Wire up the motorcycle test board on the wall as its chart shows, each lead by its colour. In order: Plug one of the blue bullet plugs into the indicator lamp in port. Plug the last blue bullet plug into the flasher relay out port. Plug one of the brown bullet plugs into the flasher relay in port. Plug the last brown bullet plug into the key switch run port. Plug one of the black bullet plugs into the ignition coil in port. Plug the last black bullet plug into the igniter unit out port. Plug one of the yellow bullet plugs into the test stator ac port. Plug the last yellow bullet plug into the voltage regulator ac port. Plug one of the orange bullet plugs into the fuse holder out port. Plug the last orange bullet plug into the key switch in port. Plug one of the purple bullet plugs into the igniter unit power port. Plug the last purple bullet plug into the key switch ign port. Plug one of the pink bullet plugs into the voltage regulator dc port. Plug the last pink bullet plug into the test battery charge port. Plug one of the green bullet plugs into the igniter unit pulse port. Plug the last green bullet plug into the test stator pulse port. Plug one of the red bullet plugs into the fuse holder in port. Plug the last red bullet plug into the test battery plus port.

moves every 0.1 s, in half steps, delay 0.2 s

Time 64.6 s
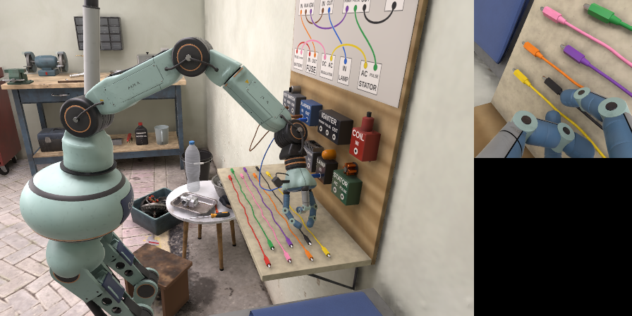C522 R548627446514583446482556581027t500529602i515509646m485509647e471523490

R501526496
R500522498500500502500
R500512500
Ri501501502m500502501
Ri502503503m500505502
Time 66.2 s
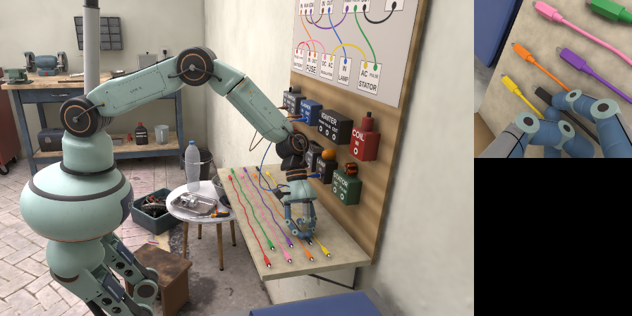C522 R549634444512583445481556580015t500528600i508503644m492504644e474528490

hold
R496486499502504498500
R491472495501508496500
R491464495502514490500
R493464495506522485500
R495466495507528481500
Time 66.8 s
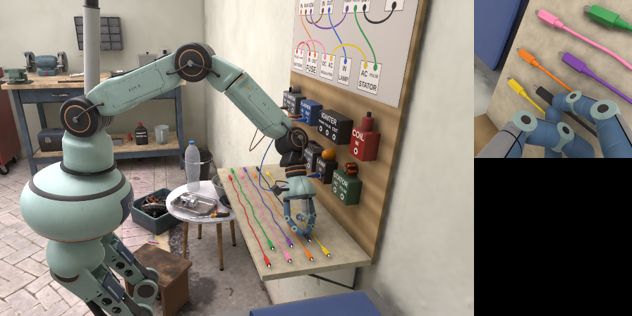C522 R547629443513583445488556582014t500528600i507504644m492505644e472524489

R497472494507530481500
R499474494509530480500
R499476496509530478500
R497478496509532478500
R500480498509532480500
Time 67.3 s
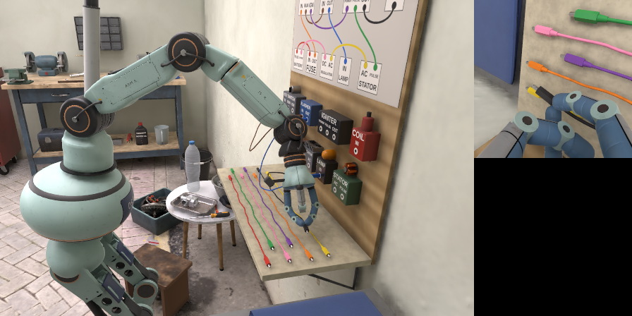C522 R547621442514584448522549585014t500528600i507504644m492505644e468518488

R500482498509532480500
R500482498509530480500
R499484496509530482500
R497486496509532482500
R500486498509532480500
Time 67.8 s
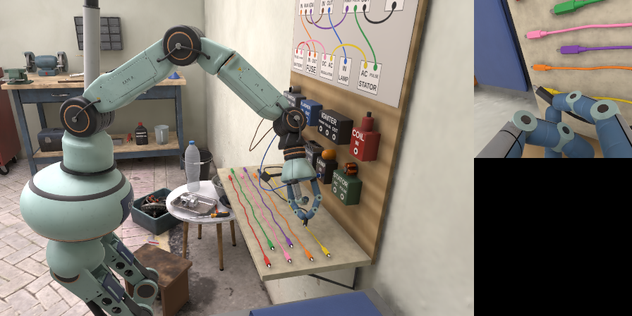C522 R546616441515586451554534577014t500528600i507504644m492505644e466514488

R500486500509532480500
R498488500509530482500
R498490500509530482500
R500490500509532482500
R500490498509532482500
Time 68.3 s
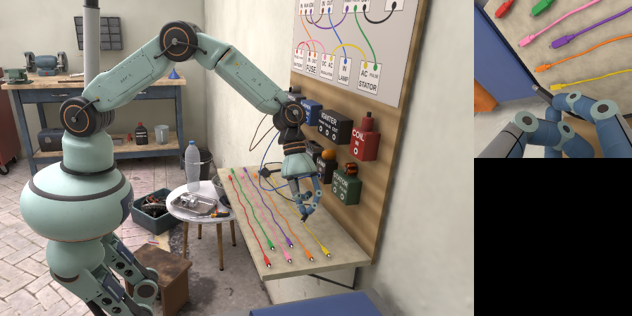C522 R546613441516587454579516559014t500528600i507504644m492505644e464512487

R500490498511532482500
R500490500511532482500
R500490500510532484500
R500490500510534484500
R500490500512534484500
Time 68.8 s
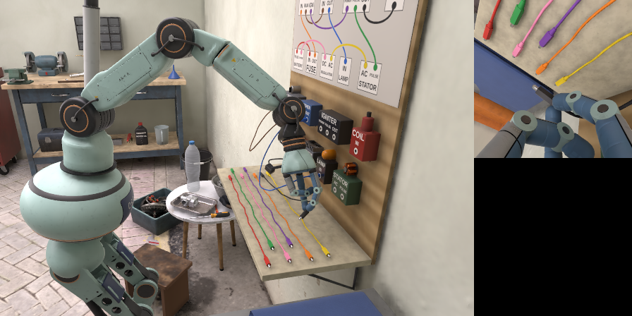C522 R546610441517589457594497533014t500528600i507504644m492505644e462510486

R500490502511532482500
R500490502509532482500
R500490502512532484500
R502490500512532484500
R502490500512532484500
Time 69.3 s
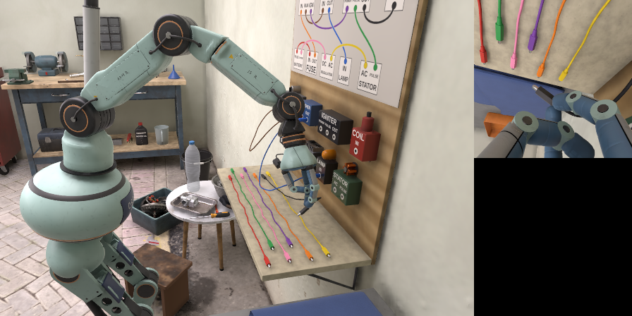C522 R546607441519590461598480502014t500528600i507504644m492505644e461508486

R502490502512532484500
R502488502512532484500
R502488500510532484500
R502488500512532484500
R502488502512532484500
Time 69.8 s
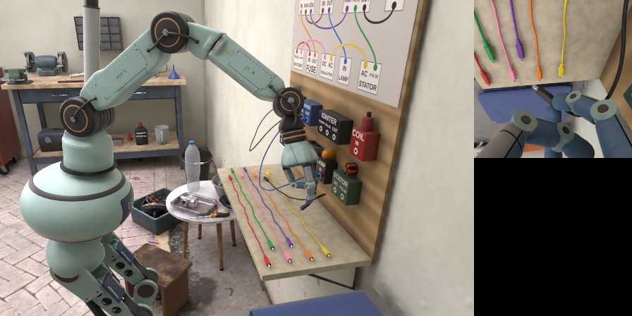C522 R547604442521591464589467469014t500528600i507504644m492505644e459506485

R502488502512534484500
R502490502512532486500
R502488500512532486500
R504488501512532486500
R504486501514534484500
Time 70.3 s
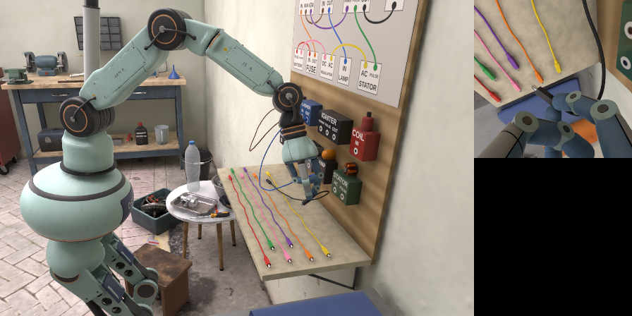C522 R548601442524591467570460440014t500528600i507504644m492505644e458505485

R504486501514534484500
R502486500512532486500
R502486500512532486500
R504486499514532486500
R504486499514532486500
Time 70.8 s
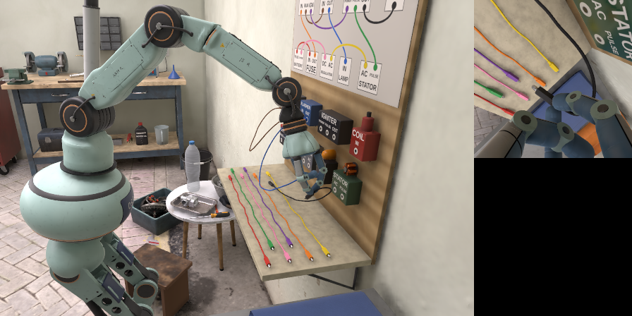C522 R549597442527591470541461418014t500528600i507504644m492505644e456503484

R504486499514532486500
R504486499512532486500
R506484499514532486500
R506482499514532486500
R506482499514532486500
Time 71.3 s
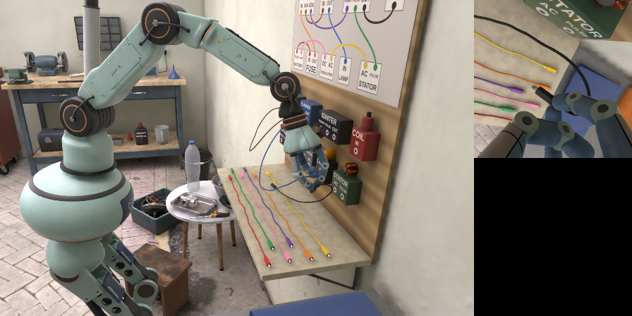C522 R550593442531591473509469405014t500528600i507504644m492505644e455501484

R506482499514532486500
R506482497514532486500
R506482497516532485500
R506480497516532485500
R505478495514532488500
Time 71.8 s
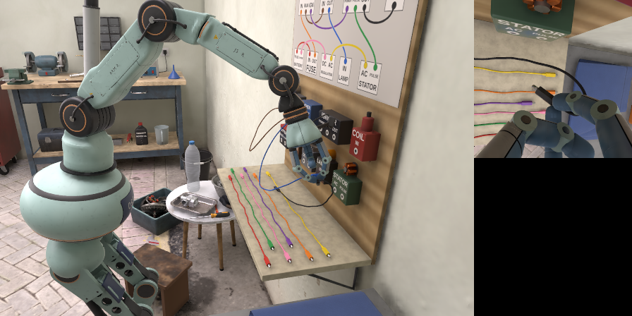C522 R552588442536590476476483404014t500528600i507504644m492505644e453500484

R507478495514532488500
R507480495516532485500
R507480495516530485500
R505478495516530485500
R508478497516530485500
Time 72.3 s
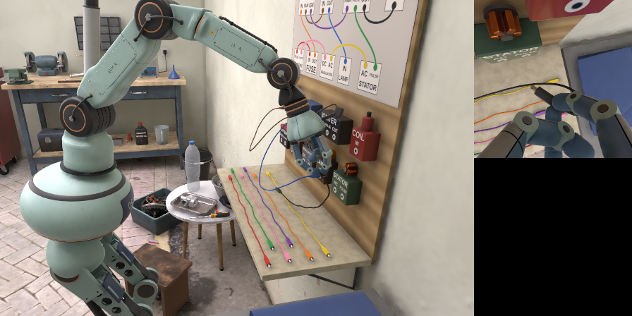C522 R554583441540589477447502415014t500528600i507504644m492505644e451498483

R507476495516530487500
R507476493518532487500
R507476493516530485500
R507476493516530485500
R507476493518530485500
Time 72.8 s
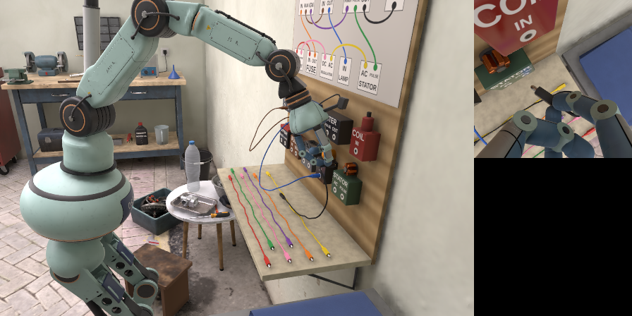C522 R556576439546586479427523436014t500528600i507504644m492505644e449497483

R509474493518530485500
R507476495516526487500
R505482495513520490500
R503486495511516492500
R504490497507512495500
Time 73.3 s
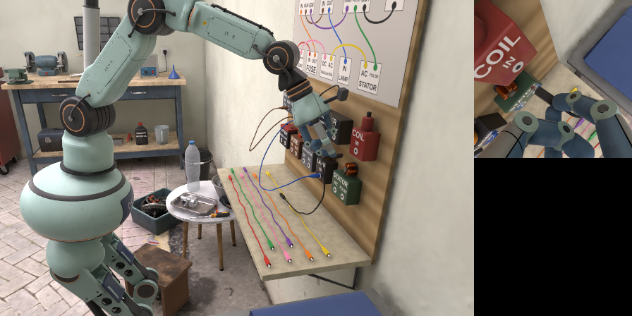C522 R558570437551584479418540460014t500528600i507504644m492505644e448495482

R502494498
hold
R500500500500500500500
R500500500
hold
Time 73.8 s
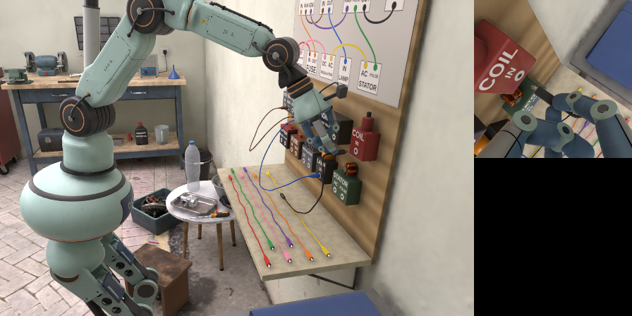C522 R558568437552583479416544466014t500528600i507504644m492505644e447495482

hold
R507500503500504502500
R513498506499508506500
R515498506499508506500
R515500506499506504500
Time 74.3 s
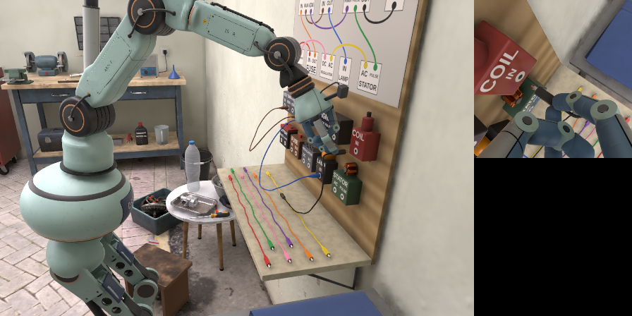C522 R559568437549584478415542469014t500528600i507504644m492505644e449497482

R515500504498504502500
R515498504
R513500504
R513498504
R510498502
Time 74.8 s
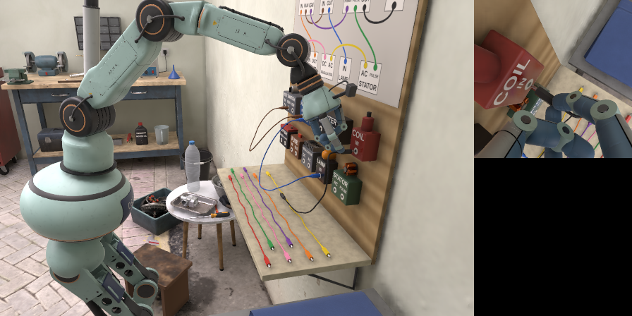C522 R563568439547585476413540471014t500528600i507504644m492505644e453500482

R510498502
R509500503
hold
hold
Ri491492494m508492495
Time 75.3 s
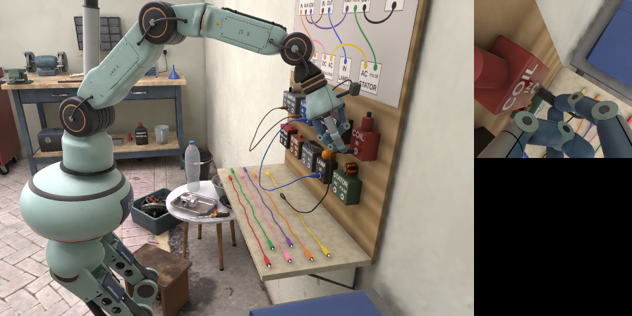C522 R565567439546585475413539471016t500528600i507507645m493508645e454501482

Rt500500501i486489490m514489490
hold
Rt500501502i486492490
Ri486494491m513493491
Ri486495491m513494491
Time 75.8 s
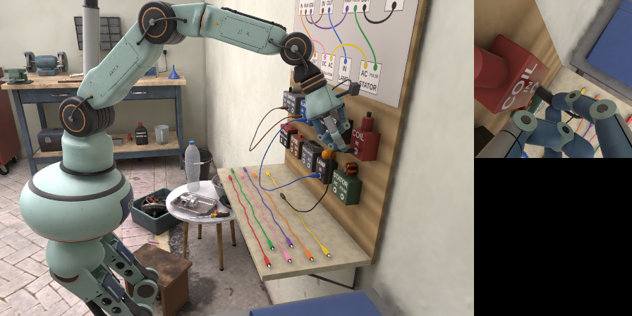C522 R564567439546585475413539471014t500528601i507503644m493504644e454501482

Rt500500498
hold
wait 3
R513500504
R519500505
R523500505
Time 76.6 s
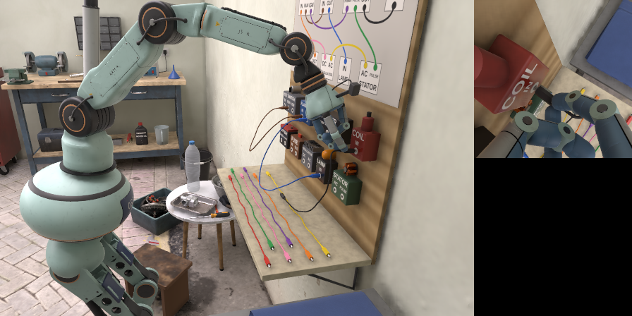C522 R565567439546585475413539471015t500528600i507504644m492505644e454502482

R523500505
R523502507
R521502507
R519500505
R515502504t500499499
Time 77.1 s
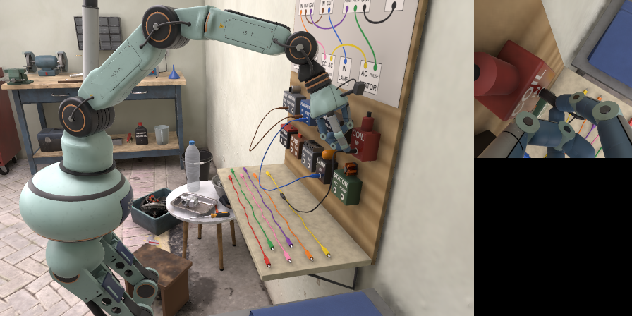C522 R567567440546585475412539471019t500528600i507509645m493510645e457504482

R506502501t500499500
R500502500
R500502500t500500501
Rt500501502i486492491m513491491
hold
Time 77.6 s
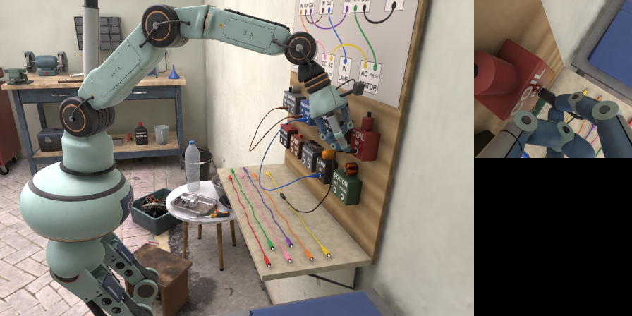C522 R566567439546585475413539471016t500528600i507506645m492507644e456503482

hold
Rt500500501i508504499m492504499
Rt500499498
hold
Ri510505501m491505501
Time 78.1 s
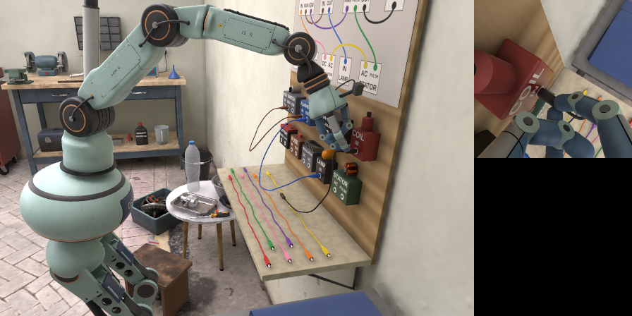C522 R567567440547585475413540471021t500528602i510507643m489508643e456503482

Ri505502502m496501502
Ri502500503m498500503
Rt500500501m501498503
hold
Rt500501502
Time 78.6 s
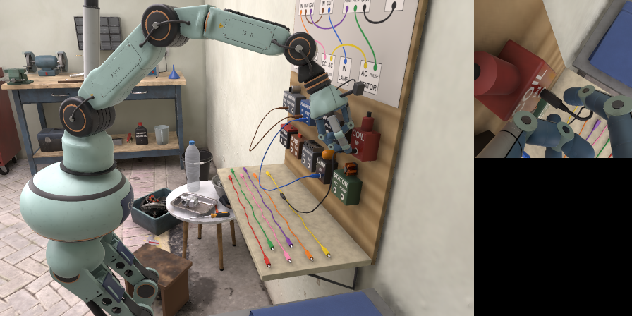C522 R567567440547585476413540471030t500528600i518510646m482511646e456503482

hold
hold
R486490502498498502500i499500500
R472480504494494503500
R469478507488486504500
R471488509481478507500
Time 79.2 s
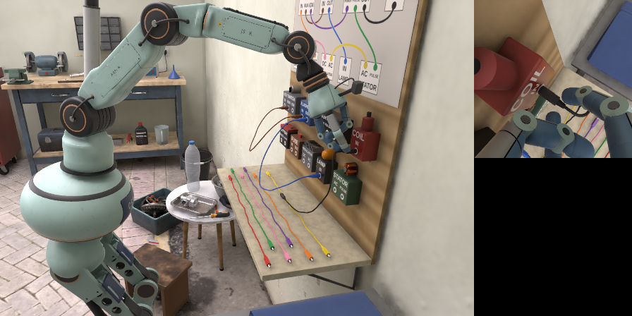C522 R564565440546585475413538468029t500529602i517510646m483510647e453500483

R477494510477472510500
R481498509477470510500
R483500509479472509500
R483502509477472510500
R485502508477470510500
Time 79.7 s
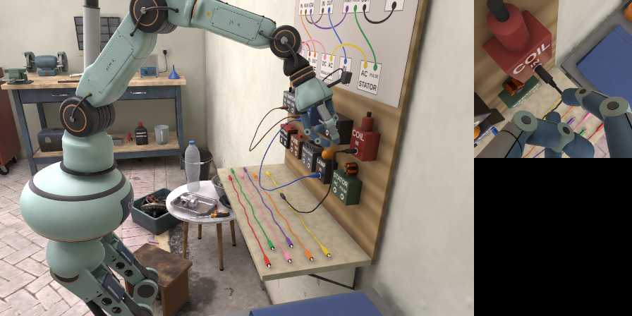C522 R558564442547583470422523442029t500529602i516510646m483510647e447494487

R485502508479470511500
R485502506479472511500
R485504506479472509500
R485504506477470510500
R485502506477472510500
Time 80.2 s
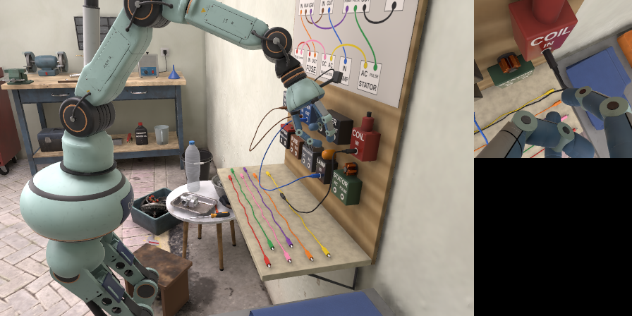C522 R554564444548581466441502420029t500529602i516510646m483510647e443490489

R485504506479472511500
R485504506479470511500
R485502506479470509500
R485504506477470510500
R484504504477470512500
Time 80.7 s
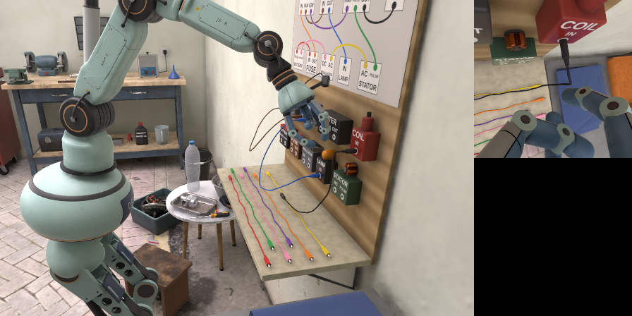C522 R550565446550578463466479408029t500529602i516510646m483510647e439487491

R484502504479472511500
R483504505479472511500
R483504505479472509500
R484502504477470510500
R484502504477470512500
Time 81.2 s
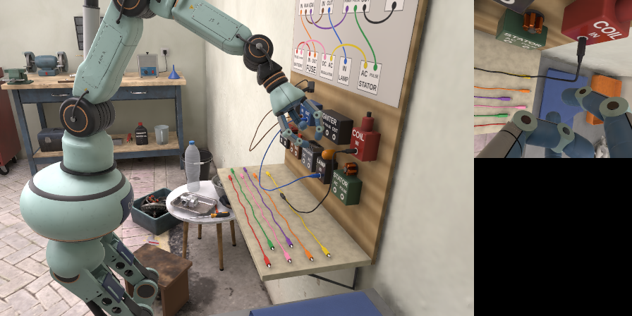C522 R545566447553576462494458409029t500529602i516510646m483510647e435485492

R484502504479472511500
R484502504479472511500
R484504504479472511500
R484504504479472509500
R484502502477470510500
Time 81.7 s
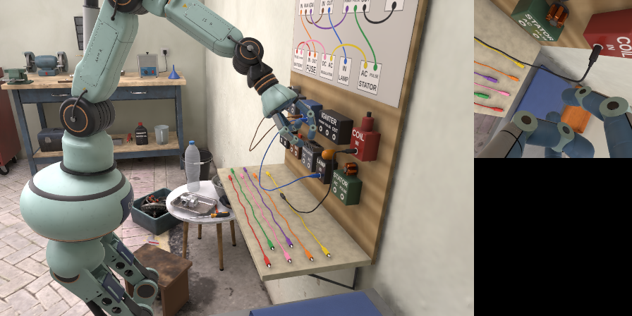C522 R541566448556573461523441422029t500529602i516510646m483510647e431482494

R484502502477470512500
R484502502479472511500
R482502503479472511500
R484502504477470510500
R484504504479472509500
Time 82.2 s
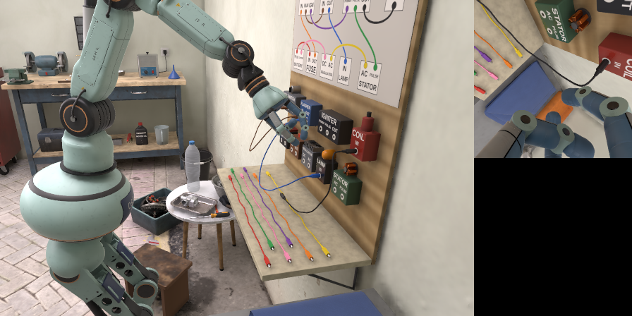C522 R537567449559571462548431446029t500529602i516510646m483510647e426480494

R484502504479470509500
R484502502477470512500
R484504502477472512500
R486504504479472509500
R484504504477470510500
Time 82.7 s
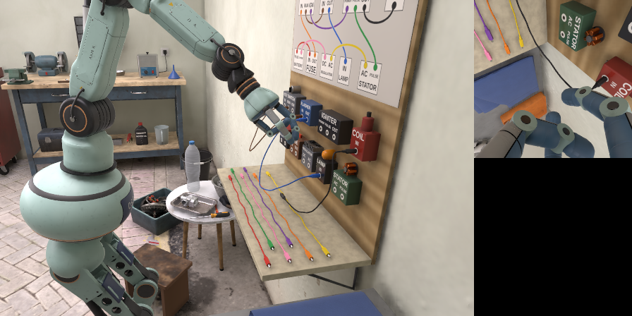C522 R533568450562569464566429477029t500529602i516510646m483510647e423479495

R484502502477472510500
R484502504479472509500
R486504504479470509500
R484504504477470510500
R485504506477470510500
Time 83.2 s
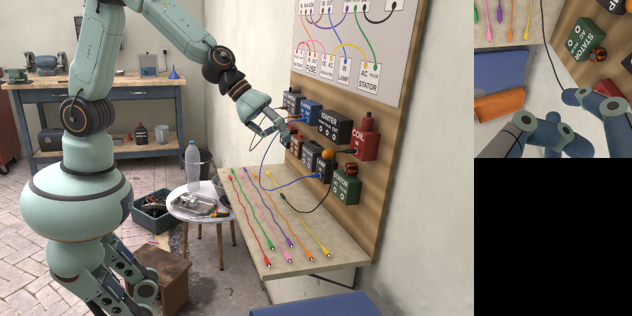C522 R529568451566568468574434511029t500529602i516510646m483510647e419477496

R485504506479472509500
R486506504479472509500
R487506506479470509500
R487506506479470507500
R485506506479470507500
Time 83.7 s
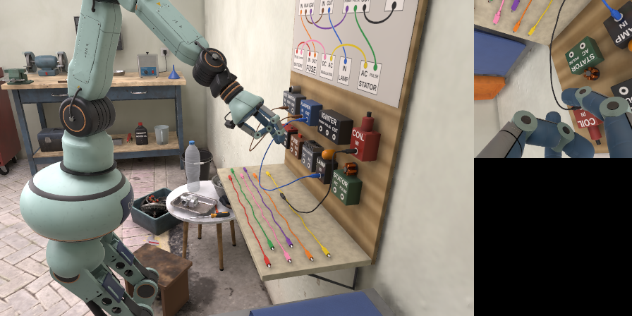C522 R525569453568567472572446544029t500529602i516510646m483510647e416476496

R485506508479472509500
R487506508479472509500
R487506508479470507500
R487508510479470507500
R487508510479470507500
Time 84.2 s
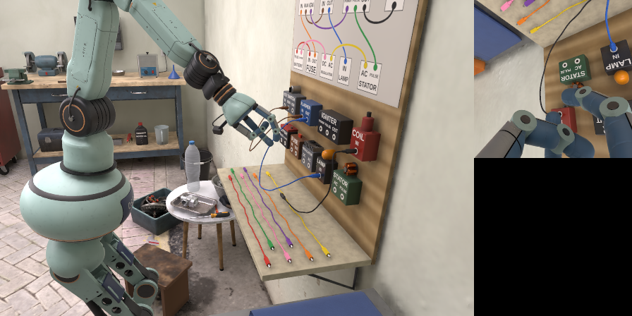C522 R521571455570567477559463572029t500529602i516510646m483510647e413476496

R487508510479470507500
R485510510479470507500
R486512512481470507500
R488512514481470507500
R488512516481470507500
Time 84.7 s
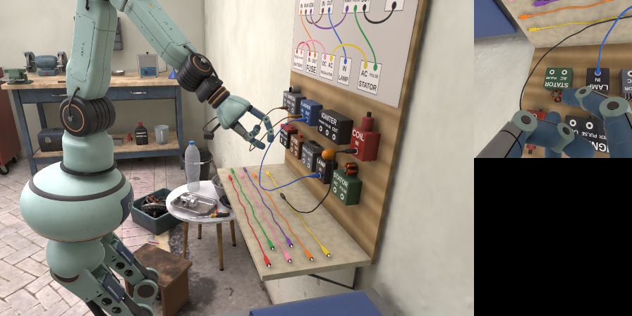C522 R518573458571569484537483591029t500529602i516510646m483510647e412475497

R486514516481468507500
R487516518481468507500
R487516520483468507500
R487520522483468507500
R488524524483466507500
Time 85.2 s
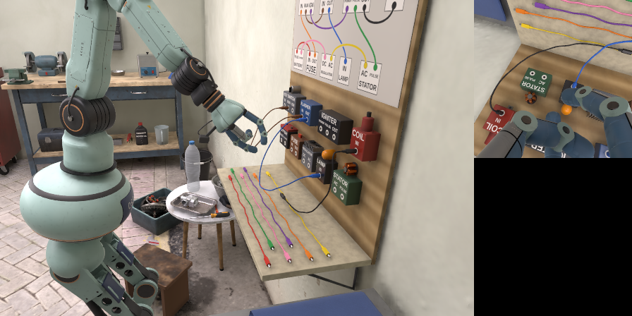C522 R514577463570571492509502600029t500529602i516510646m483510647e411475497

R488528528485466506500
R488530530487468508500
R487532534489466508500
R487534536489466508500
R487536536489464508500
